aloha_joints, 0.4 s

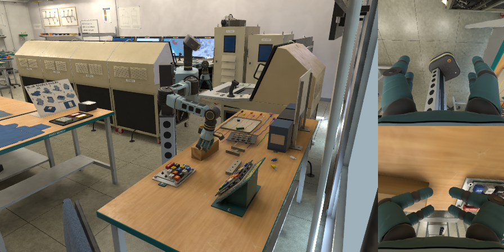R joints 90 128 -100 99 -93 93 -92, 129 -618 89, -20 9 -98, -44 -90 1, 24, tips 19 -20 109, 19 20 109, -19 20 109, -19 -20 109. L joints 98 133 -82 135 -84 104 -27, 201 470 197, 0 0 -100, 86 -50 0, 112, tips 19 66 131, 19 -66 131, -19 -66 131, -19 66 131. Torso joints 654. Base. Camera 56 -1888 703, 0 94 -35, 100 0 -1
[1.717, 2.318, -1.435, 2.363, -1.471, 1.813, -0.478, 1.00, 0.019, 0.066, 0.131, 0.019, -0.066, 0.131, -0.019, -0.066, 0.131, -0.019, 0.066, 0.131, 1.569, 2.233, -1.743, 1.734, -1.616, 1.615, -1.613, 0.21, 0.019, -0.020, 0.109, 0.019, 0.020, 0.109, -0.019, 0.020, 0.109, -0.019, -0.020, 0.109, 0.654, 0.000, 0.000, 0.000]

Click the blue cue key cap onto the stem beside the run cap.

[1.717, 2.320, -1.437, 2.363, -1.472, 1.811, -0.479, 1.00, 0.019, 0.066, 0.131, 0.019, -0.066, 0.131, -0.019, -0.066, 0.131, -0.019, 0.066, 0.131, 1.610, 1.980, -1.736, 1.860, -1.563, 1.660, -1.295, 0.21, 0.019, -0.020, 0.109, 0.019, 0.019, 0.109, -0.019, 0.020, 0.109, -0.019, -0.019, 0.109, 0.654, 0.000, 0.000, 0.000]
